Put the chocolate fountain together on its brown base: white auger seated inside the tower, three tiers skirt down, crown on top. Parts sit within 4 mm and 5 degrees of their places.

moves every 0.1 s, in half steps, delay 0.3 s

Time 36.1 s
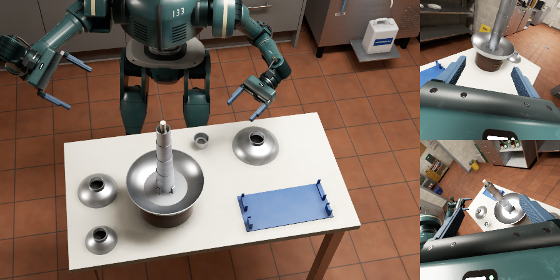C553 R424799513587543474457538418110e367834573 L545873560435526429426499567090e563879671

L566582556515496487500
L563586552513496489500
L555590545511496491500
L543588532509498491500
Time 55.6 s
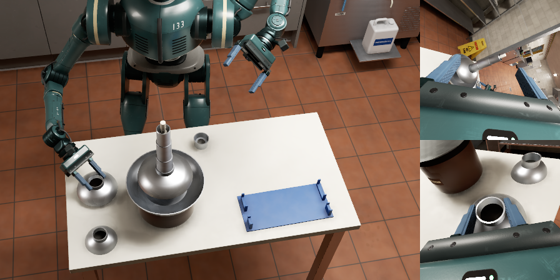C553 R422917516568549445437500422054e370897619 L535811542446525420432431524110e576779658

R522390498500494500500
R522392498498494500500e493474448
R524392498498492500500e499474444
R524392498500492498500e502468438
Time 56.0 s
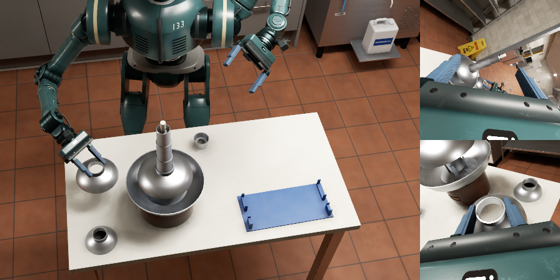C553 R425894515570549448440500420054e366891610 L535811542446525420432431524110e576779658

R526392498500494500500e504462435
R526394498500494500500
R528394495500494500500
R528394495500492498500
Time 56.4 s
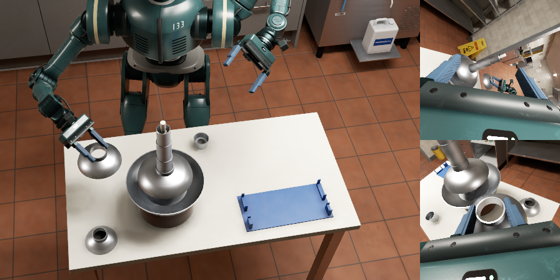C553 R430871514572549451444500417054e366884597 L535811542446525420432431524110e576779658

R530394495498492498500
R532394495498494500500e528442431
R534394495500494500500e534436432
R536396495500494500500e536430436
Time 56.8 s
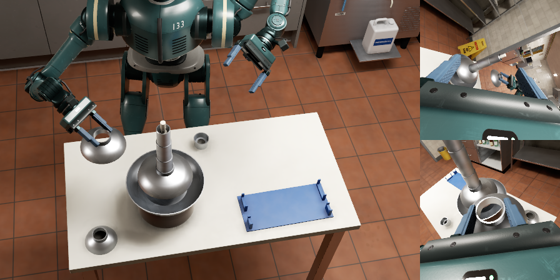C553 R436849513575549455448501414054e369873583 L535811542446525420432431524110e576779658

R539398492500494500500
R545400492500494500500
R557408488498494498500
R571420485498494498500
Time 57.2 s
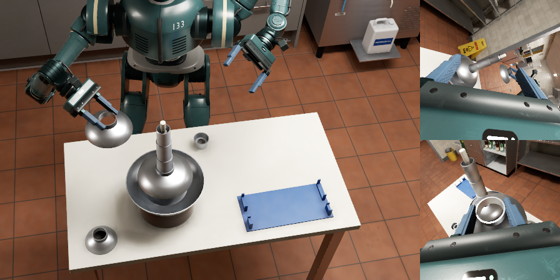C553 R444826512576549458452500412054e377858569 L535811542446525420432431524110e576779658

R587440482500494498500
R596456479500494500500
R602476476500494500500e576466475
R598488477e575478481
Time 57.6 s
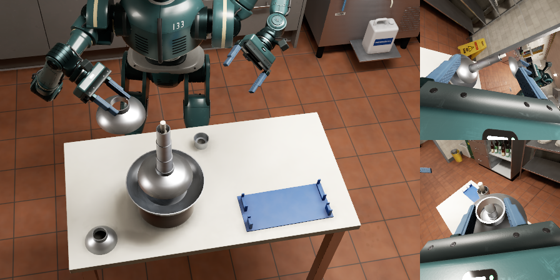C553 R457808509578549462456500410054e388842560 L535811542446525420432431524110e576779658

R581498482500498498500
R557500488
R527502493
R508500497
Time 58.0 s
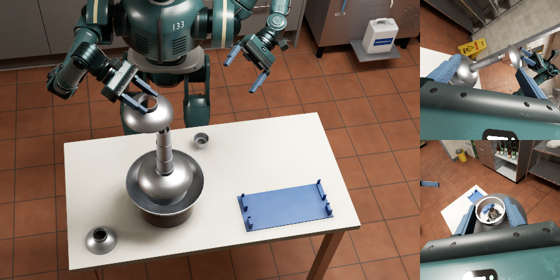C553 R478803504580549465459500409054e403836555 L535811542446525420432431524110e576779658

hold
hold
R498520498
R498544498
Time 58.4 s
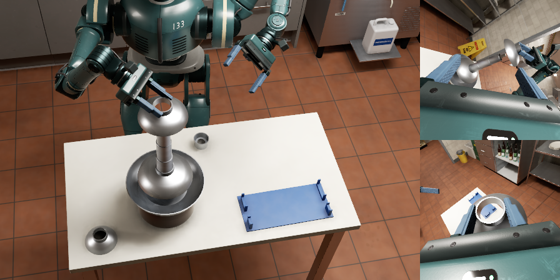C553 R484804503580549465459500409054e406835555 L535811542446525420432431524110e576779658

R498570496
R498582498
R498590498
R500590498
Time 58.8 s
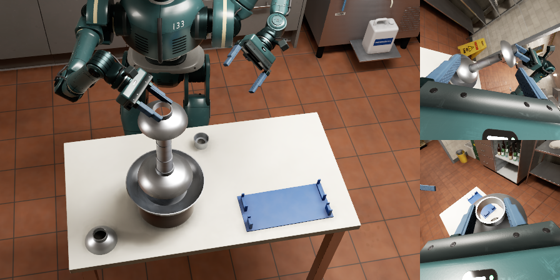C553 R483812502580549465459500409054e404842556 L535811542446525420432431524110e576779658

R500582498
R500570500
R500552500500502500500e495542515
R500534500
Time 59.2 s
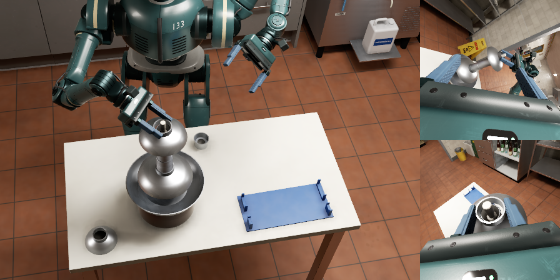C553 R483831502580549465460500408054e399856559 L535811542446525420432431524110e576779658

R500516502
hold
R500500500
hold
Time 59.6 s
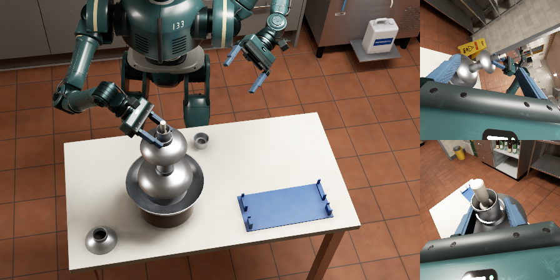C553 R483839502580549464459500409054e399862561 L535811542446525420432431524110e576779658

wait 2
R500500500
R500506502
R500510502
R500512502
R500510502
R500510500
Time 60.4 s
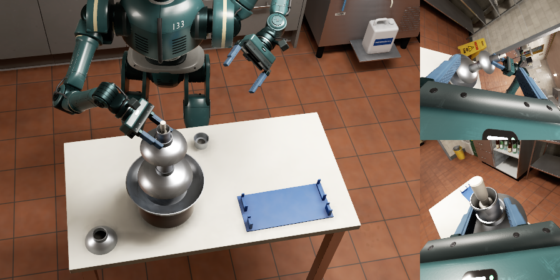C553 R483840503580549464459500409054e398863562 L535811542446525420432431524110e576779658

R500506500
hold
hold
hold
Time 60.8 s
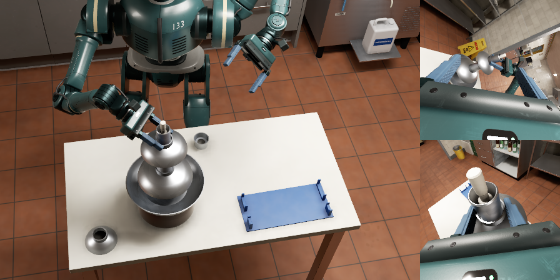C553 R483842503580549464459500409054e398864562 L535811542446525420432431524110e576779658

R500528500
R500554500
R500566500
R500560500
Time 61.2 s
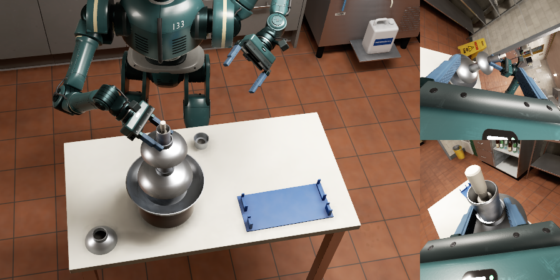C553 R483845503580549464459500409054e398865563 L535811542446525420432431524110e576779658

R500548500
R500532500
R500516500
hold
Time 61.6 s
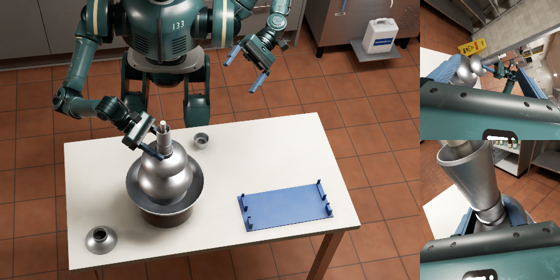C553 R484857503580549464459500409054e396873567 L535811542446525420432431524110e576779658

hold
R500500500500500500520
hold
hold
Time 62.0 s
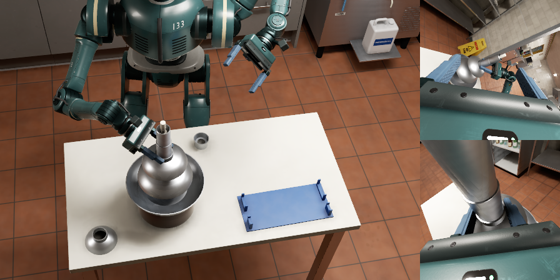C553 R484859503580549465459500409054e396874568 L535811542446525420432431524110e576779658

hold
hold
hold
R475494510
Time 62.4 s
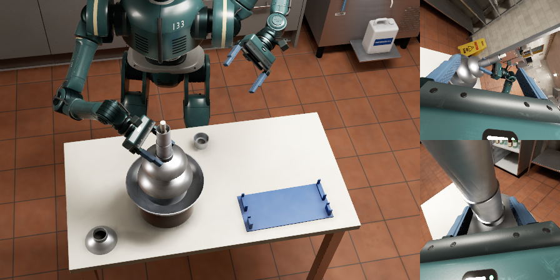C553 R484859503580549464459500409074e396874568 L535811542446525420432431524110e576779658

R446490523500500500507
R418492530500504500500
R406500529500508500500
R400522510502518502500e437520550
R403548489505528506500
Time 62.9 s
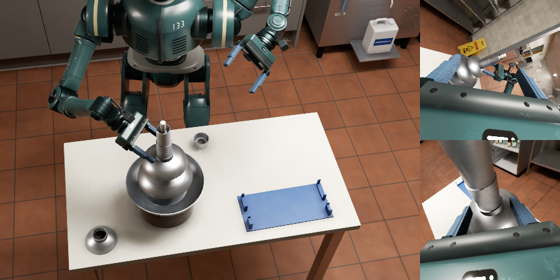C553 R474858507579549464458500409081e388875571 L535811542446525420432431524110e576779658

R413570474507534505500
R422578463507534505500
R428584459507534505500
R431588454507536505500
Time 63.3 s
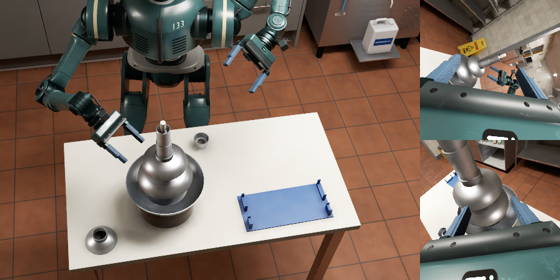C553 R453867506570551451443501418081e375879582 L535811542446525420432431524110e576779658

R435590454504536504500
R439590452504534504500
R441590449507534505500
R445588447507536505500
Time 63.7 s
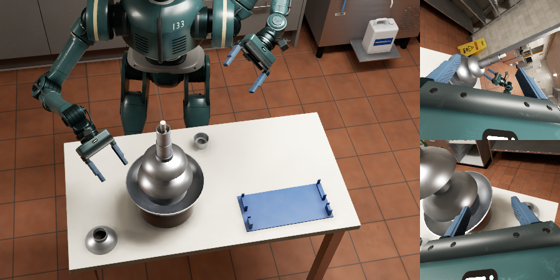C553 R439885497555556437424502435081e372884590 L535811542446525420432431524110e576779658

R452588444505534506500
R464584443504530504500
R481568450504520502500
R494544462
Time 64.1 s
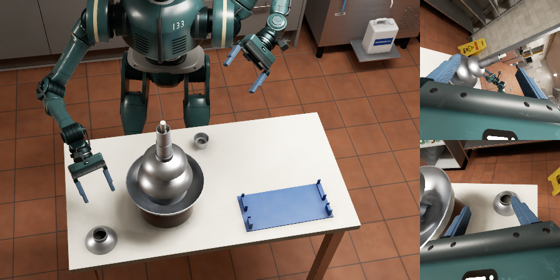C553 R427904486536560428410501456081e376888592 L535811542446525420432431524110e576779658

R502520478
R501504492498502500500
hold
hold
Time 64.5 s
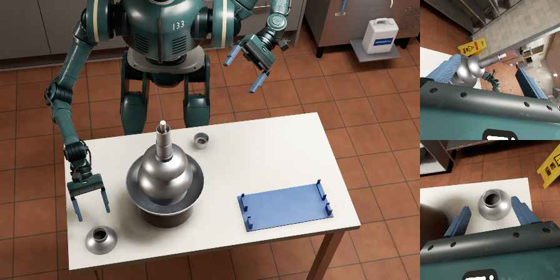C553 R424914478529562427407501464081e382890588 L535811542446525420432431524110e576779658

hold
hold
R505520485
R511542471
R516550460502500500500
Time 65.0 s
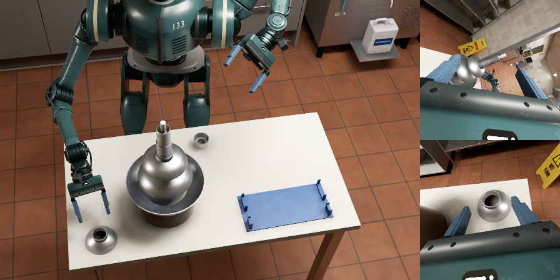C553 R424914478528561426407500464081e382890588 L535811542446525420432431524110e576779658

R518544456502500500480
R514532462
R509522473
R505512485
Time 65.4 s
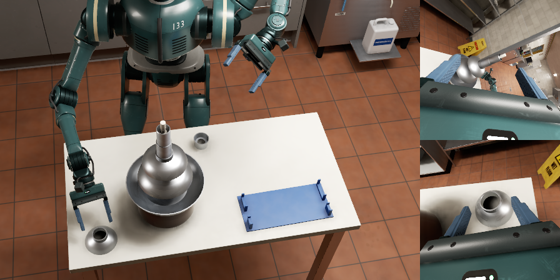C553 R427922472529562427407501464081e390889583 L535811542446525420432431524110e576779658

hold
hold
R500498500500500500460
R500500500500500500460
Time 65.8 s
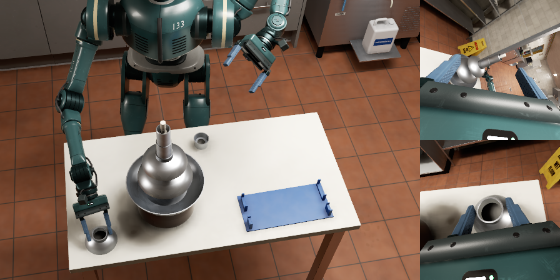C553 R429926467528562427407500464061e393888579 L535811542446525420432431524110e576779658

R500500500500500500460
R500502500500500500460
R500502500500500500490
R500502500500500500490
